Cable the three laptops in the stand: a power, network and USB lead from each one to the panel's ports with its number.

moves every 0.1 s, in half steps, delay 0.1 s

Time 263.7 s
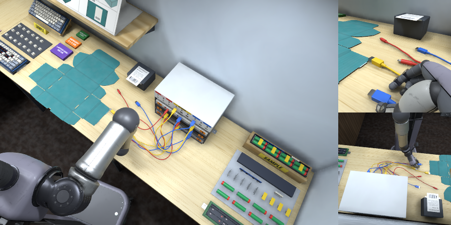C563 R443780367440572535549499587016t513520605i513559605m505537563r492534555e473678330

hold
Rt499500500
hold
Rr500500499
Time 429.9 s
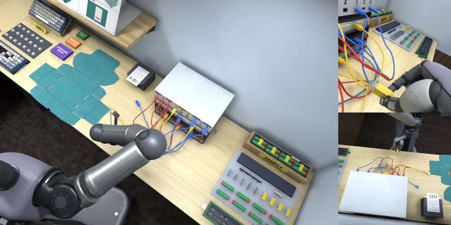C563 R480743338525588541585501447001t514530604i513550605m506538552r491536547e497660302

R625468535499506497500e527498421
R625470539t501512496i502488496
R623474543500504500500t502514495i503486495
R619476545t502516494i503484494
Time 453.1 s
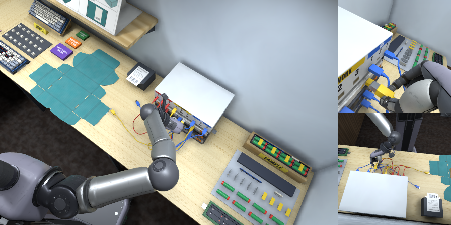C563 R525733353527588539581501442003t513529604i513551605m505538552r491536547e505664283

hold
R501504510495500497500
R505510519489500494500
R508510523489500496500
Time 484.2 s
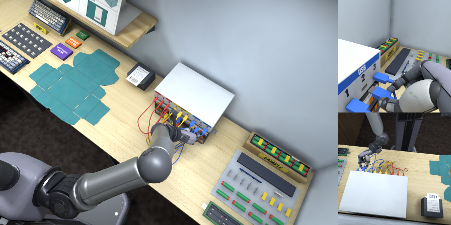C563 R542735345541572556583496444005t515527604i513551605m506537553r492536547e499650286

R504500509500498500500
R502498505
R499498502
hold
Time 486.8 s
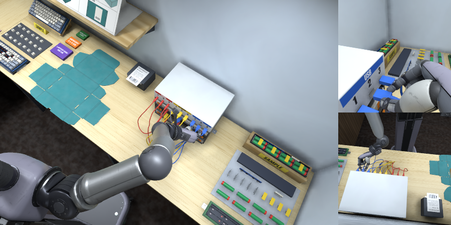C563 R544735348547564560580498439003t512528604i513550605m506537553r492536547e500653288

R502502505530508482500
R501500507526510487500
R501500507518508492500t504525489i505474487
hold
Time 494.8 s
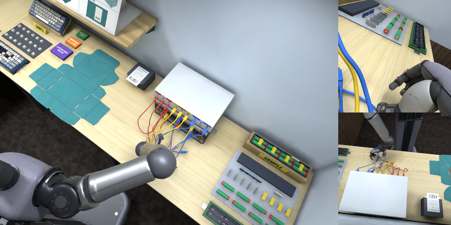C563 R518771319529591528570500429015t512520604i513559605m506536562r492534556e503667292

R457438504492492507500
R450436509492492507500
R442446518494494506500
R439458528
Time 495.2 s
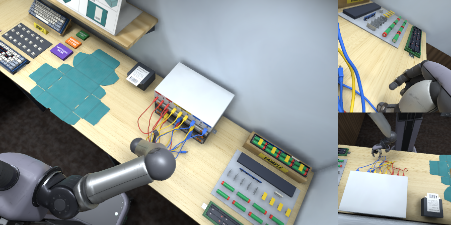C563 R512763320525593526573500431015t512520604i513559605m506536562r492534556e502661290

R440472535
R446480536
R461488524
hold
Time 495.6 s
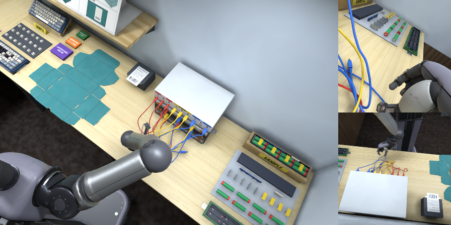C563 R502757325523594525574500432015t512520604i513559605m506536562r492534556e499657294

hold
R497498501
hold
hold
R495512504500508500500t500502500i500498500
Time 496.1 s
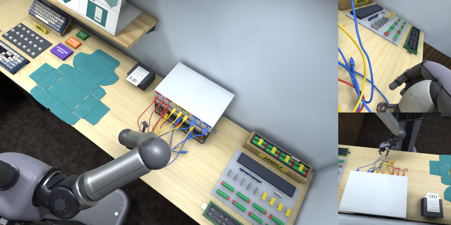C563 R500756326523594526574500432015t512520604i513559605m506536562r492534556e499657296

R492528510500518500500t501509498i501492498m500500499r500500498
R491540513498526499500t500503500i500497500m499500500r500500499
R491544513500528500500t501510498i501491498m500500498r500500498
R491542509500522500500t500496501i500504501m500500501r500500501
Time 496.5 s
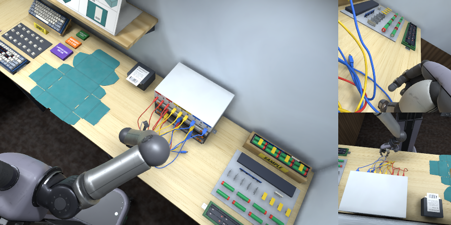C563 R500759327525594524570500428009t513524604i513555604m506536562r492534555e498660300

R493538505500514500500
R495536502500508500500i499506501
R497534501
R497526501
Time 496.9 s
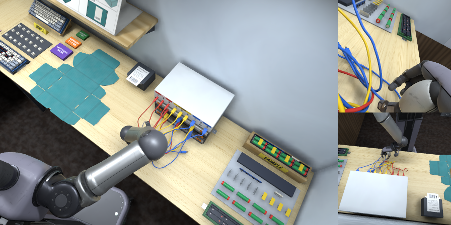C563 R499766329527594521560500420010t513523604i513556605m505536562r492534555e497666306

hold
hold
hold
hold
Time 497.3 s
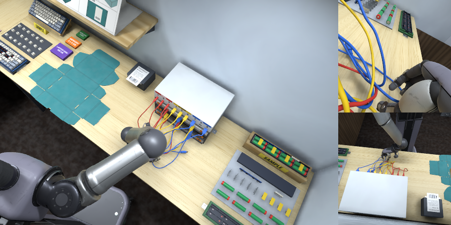C563 R499771329528594520560500420013t513522604i513557605m505536563r492534555e496669307

Rt500506500i500496500
R500500500
hold
R496500498t500504500i501496500
R488498489t500504500i501496500
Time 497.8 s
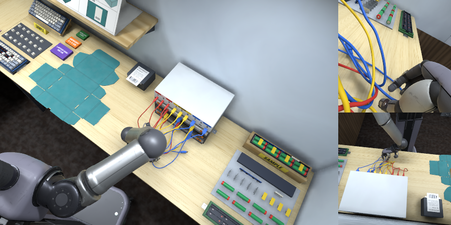C563 R499771329528594520560500420007t513526604i513554605m505536563r492534555e496669307

R479498479i500496500e507504492
R472498473t500504500i500496500e507502492
R469498469t500504500i500496500
R470498467t500504500i501496500
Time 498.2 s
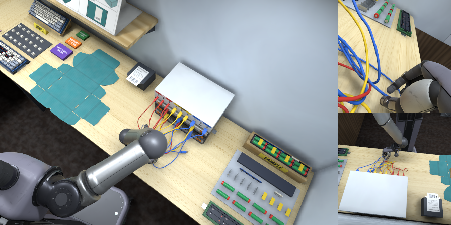C563 R497771326528594520560500420000t513530604i513550605m505536563r492534555e497669307

R471498466500498500500t500505500i501496500
R476498469499492502500t499505500i500496500
R480498471496484503500t499505500i500496500
R482498470496476503500t500506499i501495499
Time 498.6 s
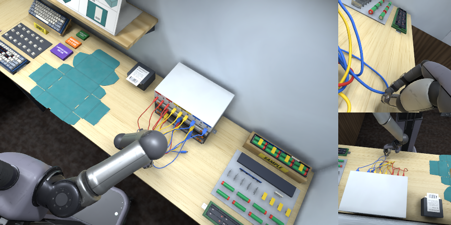C563 R492771321527594521561500421000t513535605i514546606m505536563r492534555e497669306

R482500467495468504500i501494498
R481500464495464504500t501503499i501496499
R482500463494464506500t501505498i501494498m500500498r500500499
R484500466495468504500m500500497r500500497
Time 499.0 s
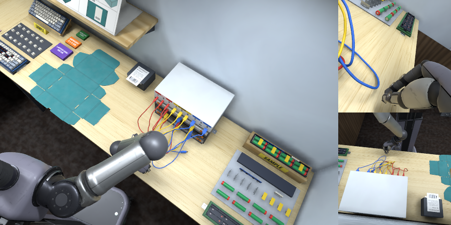C563 R490771316522595522571500430000t512536605i514545606m505536563r492534555e497668305

R487500474495474504500t500504498i500495498
R491500484t500505498i500495498m500500498
Rm500500498r500500499
Rr500500499
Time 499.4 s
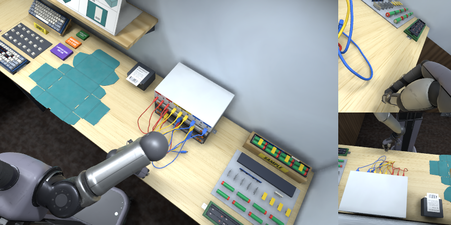C563 R487771311515596523583500444000t512536605i514544606m505537560r492534553e497668305

Rm500500498
Rr500500499
hold
R502496505501504498500t501503498i501497499
R507494516502512496500t501496499i500503500m500500502r500500501
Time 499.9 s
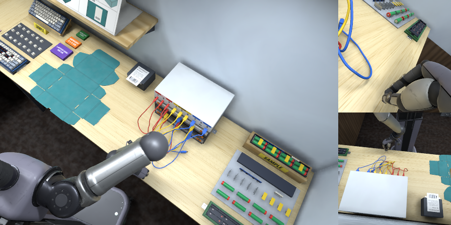C563 R487771310515596523583500445000t512536605i514544605m505537557r492534551e497668305

R515490527505524496500t500489500i499510501m500500504r500500503
R523486538506534494500t500487500i499512500m500500505r500500504
R524486543506540494500
R524488543506540494500
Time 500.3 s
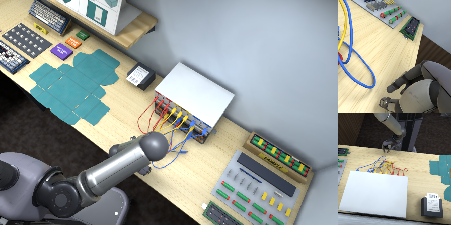C563 R489770314520595523577500436004t512528604i513552606m505536561r492534554e497667305

R522490539505534496500t500498500i499502500
R521494537504524497500
R520498534503514499500
R522502535t500501500
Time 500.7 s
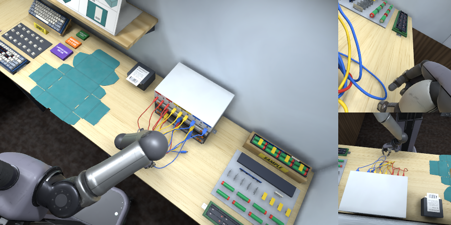C563 R494768321527594521562500422012t512522604i513557606m505537563r492534555e497667305

R520506534
R520508534
R515514527
R509518516
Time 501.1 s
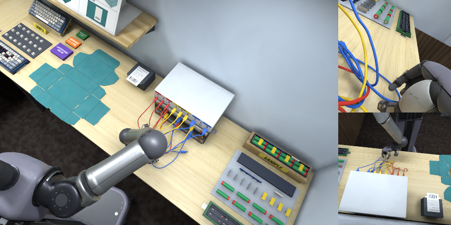C563 R498769326527594520560500420011t512523604i512557606m506537563r492534555e497667306

R503518506
R501512503
hold
hold
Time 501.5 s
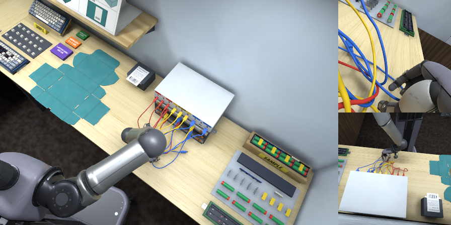C563 R499772329527594520560500420011t512523604i512557606m506537563r492534555e496670308

hold
Rt500503500i500496500
Rt500504500i501495500
Rt500504500i501495500
Rt500504500i501494500
Rt500504500i500495500
